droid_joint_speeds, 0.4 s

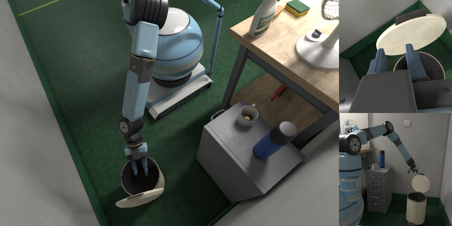R joints -75 69 -27 87 -37 -28 53, 623 748 651, 32 66 -68, 90 -44 0, 36. Camera 571 1007 1494, -23 -44 -87, -82 57 -7

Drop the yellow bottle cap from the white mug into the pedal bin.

[-0.29, -0.31, 0.07, 0.26, 0.09, 0.35, 0.06, 0.62]
